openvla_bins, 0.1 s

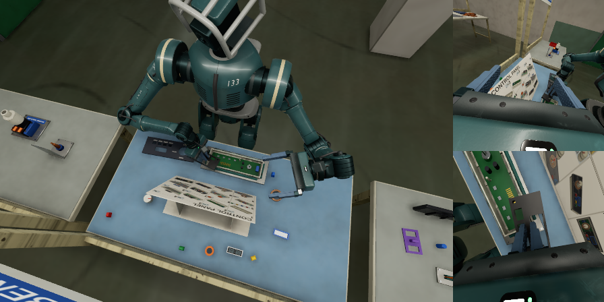R -102 30 1029, 35 53 77, -46 82 -35, 9. L 133 79 654, -96 17 20, -7 -90 43, 110. Base. Camera 1873, -2 -39 -92

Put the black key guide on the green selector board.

146 127 130 128 124 119 0 128 128 128 128 128 128 255 128 128 128
